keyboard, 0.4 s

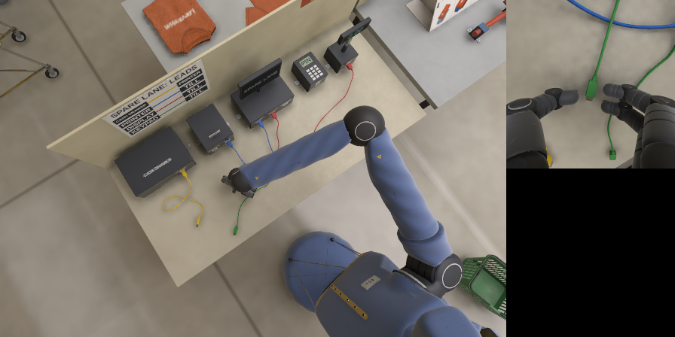R -59 1318 137, -3 100 -5, 91 1 -41, 36, tips 0 -30 159, 15 28 160, -15 28 160. Base. Camera 1339, 1 99 17, 100 -1 0

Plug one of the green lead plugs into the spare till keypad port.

> f6 x1
